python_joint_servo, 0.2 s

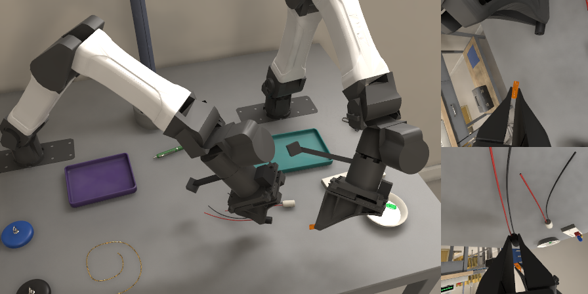R joints 51 38 79 24 82 -4, 386 140 40, 28 57 -77, -86 50 6, 13. L joints -6 12 113 27 61 48, 451 230 77, 47 -44 -77, -55 53 -64, 9. Camera 873 -77 776, -67 19 -72, 27 96 0
right.servo_j([0.898, 0.661, 1.377, 0.422, 1.437, -0.076])
right.gripper.move(0.013)
left.servo_j([-0.105, 0.202, 1.976, 0.463, 1.068, 0.835])
left.gripper.move(0.009)

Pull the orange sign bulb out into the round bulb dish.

right.servo_j([0.898, 0.661, 1.374, 0.408, 1.437, -0.076])
right.gripper.move(0.010)
left.gripper.move(0.006)
